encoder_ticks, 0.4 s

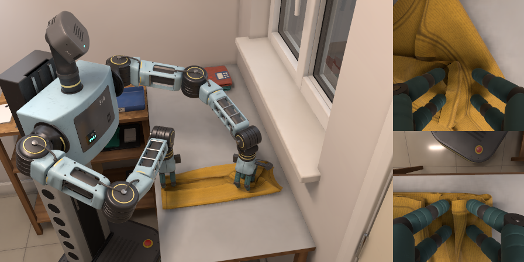R joints 68 4 -93 102 -112 90 158, 314 77 25, 0 0 -100, -50 87 0, 19, tips 18 -18 130, 19 17 130, -19 18 131, -19 -16 130. L joints 82 23 -97 59 -92 79 -54, 586 167 31, 0 3 -100, -3 -100 -3, 31, tips 19 23 131, 19 -24 131, -19 -24 131, -19 24 131. Torso joints 649. Base. Camera 823 -806 1119, -30 70 -65, 93 37 -3
2826,2099,995,3203,775,3074,3842,19,18,-18,130,19,17,130,-19,18,131,-19,-16,130,2986,2304,939,2722,998,2946,1430,31,19,23,131,19,-24,131,-19,-24,131,-19,24,131,649,0,0,2048

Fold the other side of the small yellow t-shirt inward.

2829,2105,998,3209,778,3076,3840,20,18,-18,131,19,17,130,-19,19,131,-19,-17,130,2984,2299,941,2722,998,2942,1436,30,19,23,131,19,-23,131,-19,-23,131,-19,24,131,649,0,0,2048
